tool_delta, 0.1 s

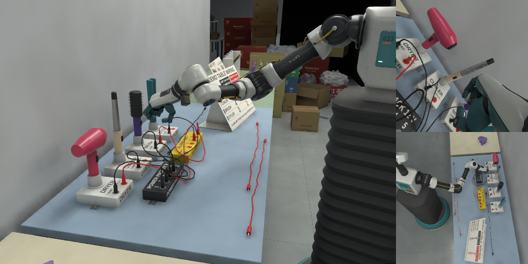R -141 379 1145, -14 93 34, -99 -16 3, 10, tips 17 29 106, 18 65 108, 6 43 74, -10 40 66, -21 39 60. Base. Camera 1379, 0 34 94, 100 0 0

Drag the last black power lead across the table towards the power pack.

R500500500500500500501t499499500i499500500m500500500r500500500l500500500 B488492486
